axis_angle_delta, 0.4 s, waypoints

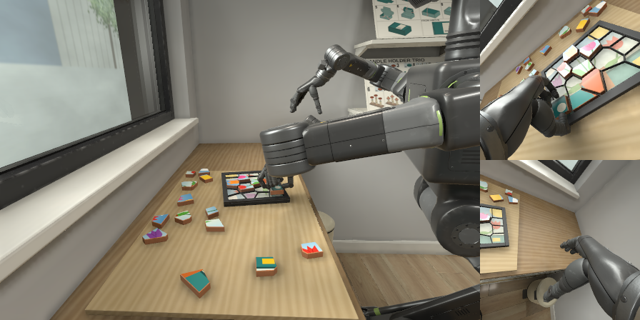R 393 -336 256, -1 0 -100, 97 -26 -1, 96, tips 15 -12 123, 21 106 124, 4 106 125, -13 107 122, -28 104 102. L 431 -2 42, 0 0 -100, -91 -41 0, 22, tips 17 -21 107, 17 -71 108, 6 -45 62, -10 -43 56, -22 -42 51. Base. Camera 254 754 395, 35 -88 -31, -93 -36 -3

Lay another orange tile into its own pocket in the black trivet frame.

right position: 0.0 0.0 0.0
left position: 0.0 0.0 -1.0; gripper: 0.6; thumb: 0.0 -0.4 -0.2; index: 0.1 0.6 -0.2; middle: 0.0 0.0 0.0; ring: 0.0 0.0 0.0; little: 0.0 0.0 0.0
base: 0.0 0.0 0.0
